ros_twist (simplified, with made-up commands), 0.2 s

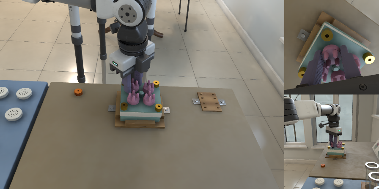R 578 324 79, -7 3 -100, -91 40 8, 30. Base. Camera 1017 473 489, -70 -19 -69, -34 94 8

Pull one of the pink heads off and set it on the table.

twist: {linear: {x: -0.002, y: -0.003, z: 0.002}, angular: {x: -0.08, y: -0.27, z: -0.01}}
gripper: {position: 0.000}
cmd_vel: {linear: {x: 0.000, y: 0.000}, angular: {z: 0.00}}
